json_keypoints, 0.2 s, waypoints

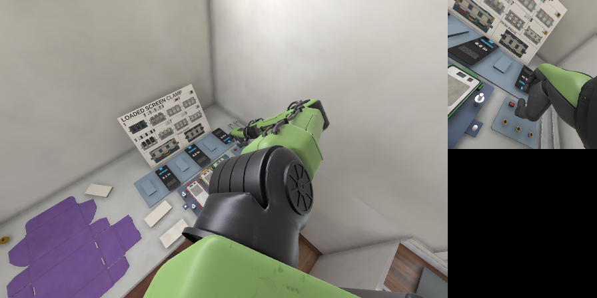R 236 -645 65, 5 -2 -100, 90 -43 5, 9, tips 17 30 107, 18 64 108, 6 44 74, -10 40 66. Base. Head -68 53. Camera 78 -70 793, 23 -56 -79, -93 -37 0
{"arm": {"points": [230.1, -642.4, 184.8, 222.5, -638.8, 64.2, 249.0, -651.4, 65.8], "thumb": [17.3, 29.7, 106.6], "index": [17.5, 64.3, 108.0], "middle": [6.4, 43.8, 74.5], "ring": [-9.9, 40.2, 65.9]}, "base": [0.0, 0.0, 0.000], "head": [-1.191, 0.918]}

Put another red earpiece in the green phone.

{"arm": {"points": [230.1, -642.7, 182.1, 222.5, -639.1, 61.5, 249.0, -651.7, 63.0], "thumb": [17.3, 29.4, 106.9], "index": [17.3, 64.4, 107.9], "middle": [6.4, 43.9, 74.5], "ring": [-9.9, 40.1, 65.7]}, "head": [-1.188, 0.918]}
